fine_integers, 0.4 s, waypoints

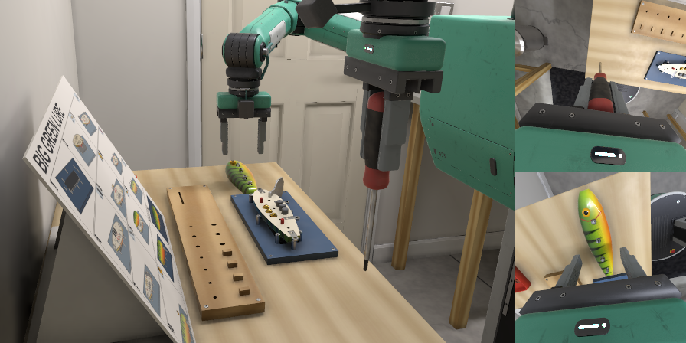R 488 -294 59, -1 1 -100, -100 10 1, 67. L 485 276 230, -1 0 -100, 0 -100 0, 29. Base. Camera 747 725 387, -26 -90 -34, -96 27 3
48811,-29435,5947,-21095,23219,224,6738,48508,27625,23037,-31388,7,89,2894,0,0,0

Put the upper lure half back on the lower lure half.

48831,-30443,3131,-22204,22213,69,6738,48546,27683,22994,-31387,6,100,1867,-3,49,-6
